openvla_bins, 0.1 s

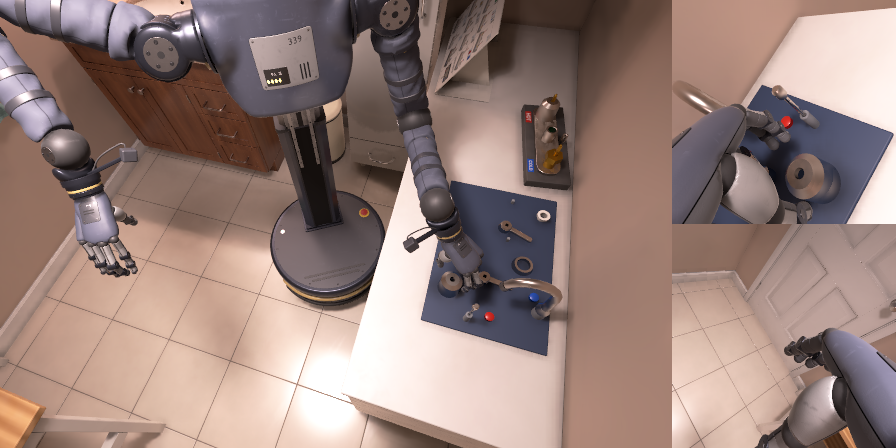R -435 44 806, 8 48 87, 21 85 -49, 96, tips 15 -12 123, 21 106 124, 4 106 125, -13 107 122, -28 104 102. L 294 127 946, 8 48 87, -67 -62 41, 67, tips 15 -6 124, 24 -88 126, 6 -88 125, -10 -40 66, -22 -39 59. Base. Camera 1011, -8 -48 -87

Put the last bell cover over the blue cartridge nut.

128 128 128 128 128 128 255 128 128 128 128 128 128 128 128 128 128 128 128 128 128 128 128 131 134 128 128 128 178 128 128 128 128 128 128 128 128 128 128 128 128 128 128 128 128 128 128
